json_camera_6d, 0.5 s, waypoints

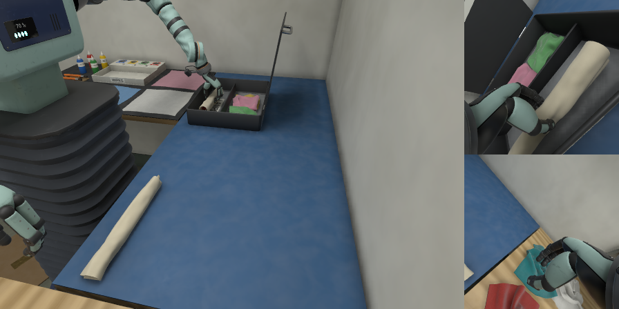R -267 107 339, 0 81 58, 99 9 -14, 29, tips 12 19 105, 18 60 105, 3 60 105. L -90 -244 1177, -20 70 69, -96 -28 0, 23, tips 13 -22 104, 18 -57 105, 3 -57 105. Base. Camera 527, 0 -81 -58
{"right": {"position": [-0.267, 0.107, 0.339], "rotation": [0.164, -0.575, 0.802, 0.986, 0.093, -0.135], "gripper": 0.029, "thumb": [0.012, 0.019, 0.105], "index": [0.018, 0.060, 0.105], "middle": [0.003, 0.060, 0.105]}, "left": {"position": [-0.090, -0.244, 1.177], "rotation": [-0.194, 0.661, -0.725, -0.960, -0.278, 0.004], "gripper": 0.023, "thumb": [0.013, -0.022, 0.104], "index": [0.018, -0.057, 0.105], "middle": [0.003, -0.057, 0.105]}, "base": [0.000, 0.000, 0.000]}

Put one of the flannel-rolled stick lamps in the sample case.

{"right": {"position": [-0.268, 0.107, 0.339], "rotation": [0.164, -0.576, 0.801, 0.986, 0.094, -0.135], "gripper": 0.029, "thumb": [0.013, 0.018, 0.105], "index": [0.018, 0.060, 0.105], "middle": [0.003, 0.061, 0.105]}, "left": {"position": [-0.092, -0.243, 1.178], "rotation": [-0.198, 0.658, -0.727, -0.956, -0.292, -0.004], "gripper": 0.008, "thumb": [0.014, -0.039, 0.099], "index": [0.017, -0.046, 0.102], "middle": [0.003, -0.053, 0.103]}, "base": [0.000, 0.000, 0.000]}
